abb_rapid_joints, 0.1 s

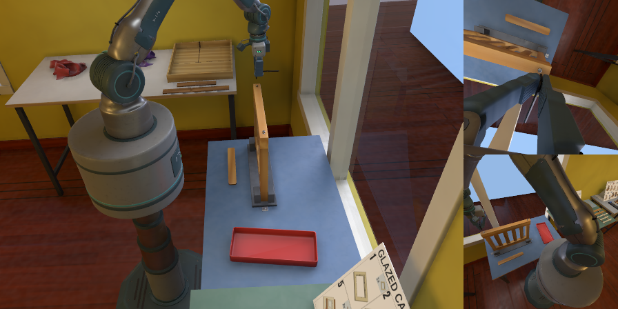R joints -41 41 95 0 43 41, 477 385 395, 1 1 -100, 0 100 1, 4. Torso joints 405. Camera 381 -1001 1119, -2 77 -64, 100 -2 -6
MoveAbsJ [-40.7,41.2,95.3,0.1,42.7,40.5], vmax, fine, tool0;
g_MoveTo 4.0;
Set_torso [404.9];

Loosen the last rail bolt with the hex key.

MoveAbsJ [-40.7,41.4,95.6,0.1,42.0,39.7], vmax, fine, tool0;
g_MoveTo 0.1;
